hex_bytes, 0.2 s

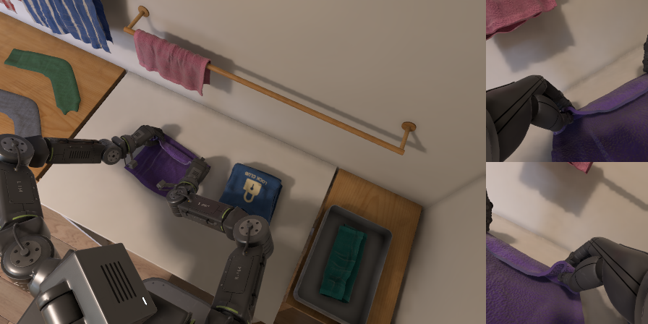R -74 1167 535, 0 83 55, 48 -49 73, 0, tips 14 37 103, 20 45 106, 3 44 105, -11 39 102, -23 41 92. L -203 1166 622, 51 83 21, -49 48 -73, 0, tips 7 -35 103, 16 -45 106, 5 -50 108, -11 -39 102, -24 -41 92. Base. Camera 1999, 7 90 43, 100 -8 0

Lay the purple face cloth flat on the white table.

8097EE7F38977CC825E7B7E56F48608168B78337F78768237FA86C8058038537FF7F78177F1742834806E527EC90885F8087458347F57838207FA7A67FD8017AB7FF800800800
